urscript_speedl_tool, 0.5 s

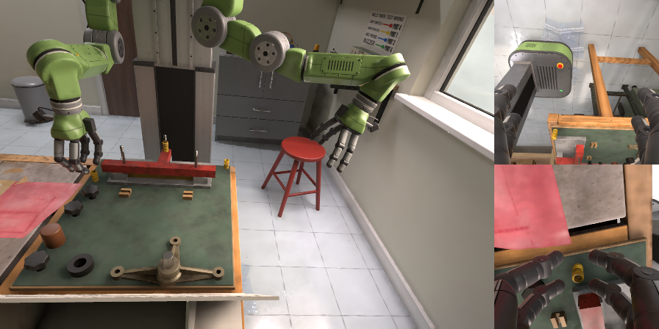R -383 422 565, 0 100 0, 11 0 99, 27, tips 19 -21 146, 18 21 146, -18 22 146, -18 -22 146. L 274 356 649, -37 93 -4, 11 0 -99, 126, tips 18 74 147, 18 -74 147, -18 -74 147, -18 74 147. Base. Camera 487, 6 55 83, 99 -12 0

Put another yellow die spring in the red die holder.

speedl(in_tool([-0.003, 0.001, 0.024, 0.00, 0.00, -0.02]), a=5) # right
rq_move(201) # right
set_thumb([0.000, 0.000, 0.000]) # right
set_index([0.000, 0.000, 0.000]) # right
set_middle([0.000, 0.000, 0.000]) # right
set_ring([0.000, 0.000, 0.000]) # right
speedl(in_tool([0.000, 0.000, 0.000, 0.00, 0.00, 0.00]), a=5) # left
rq_move(0) # left
set_thumb([0.000, 0.000, 0.000]) # left
set_index([0.000, 0.000, 0.000]) # left
set_middle([0.000, 0.000, 0.000]) # left
set_ring([0.000, 0.000, 0.000]) # left
set_base([0.000, 0.000, 0.000])
